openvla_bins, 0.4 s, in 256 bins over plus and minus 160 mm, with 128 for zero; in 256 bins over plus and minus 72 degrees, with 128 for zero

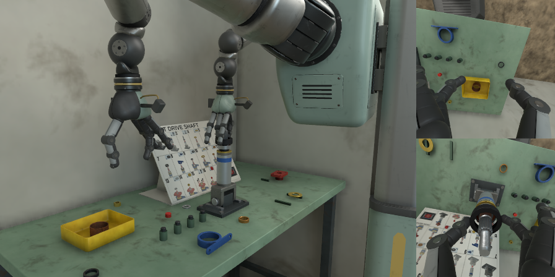R 54 -2 1110, -1 98 18, -42 16 -89, 54, tips 0 -36 145, 23 92 137, 0 35 147, -23 91 138. L -172 40 738, 1 99 16, -59 13 -80, 74, tips 0 47 145, 23 -103 129, 0 -45 147, -23 -100 132. Base. Camera 423, 0 -99 -16

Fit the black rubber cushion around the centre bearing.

128 133 128 128 128 128 78 128 128 128 128 128 128 128 128 128 128 128 128 128 128 128 128 128 128 151 128 128 128 128 128 128 128 128 128 128 128 128 128 128 128
